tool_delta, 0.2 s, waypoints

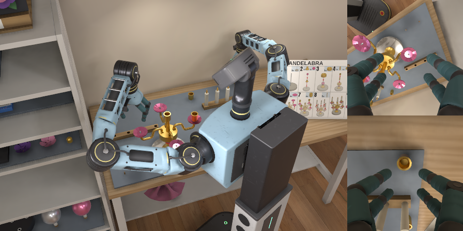R 336 1181 1625, 0 100 0, 95 0 31, 40, tips 19 -28 131, 19 29 131, -19 28 131, -19 -28 131. L -174 925 1015, 3 99 10, -97 0 23, 65, tips 18 40 131, 19 -41 131, -19 -40 131, -19 40 131. Base. Camera 1285, -2 68 73, 100 3 0

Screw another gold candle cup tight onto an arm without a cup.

R500498519500500500499i500500500m500500500r500501500 L500500500500500500501t500500500i500499500m500500500r500500500
